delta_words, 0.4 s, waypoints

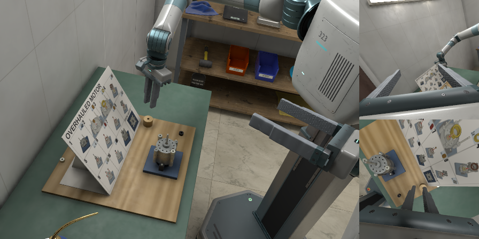R -10 798 936, -5 100 -5, -70 0 72, 24. L 233 392 463, -76 7 65, 64 27 72, 128. Base. Camera 1783, 9 68 73, 99 -13 0

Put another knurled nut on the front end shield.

R left 45 down 38 away 83 tipnear 1 ccw 27 tipleft 1 L right 0 B500500500
